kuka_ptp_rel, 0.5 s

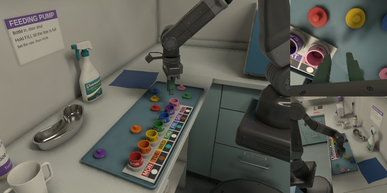R joints -26 29 102 0 48 -15, 451 122 949, 0 1 -100, 66 -75 0, 26. Torso joints 471. Camera 72 831 1371, 51 -71 -49, -83 -56 -5

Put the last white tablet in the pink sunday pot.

PTP_REL {A1 8.38, A2 2.09, A3 -2.20, A4 0.34, A5 0.36, A6 -29.62}
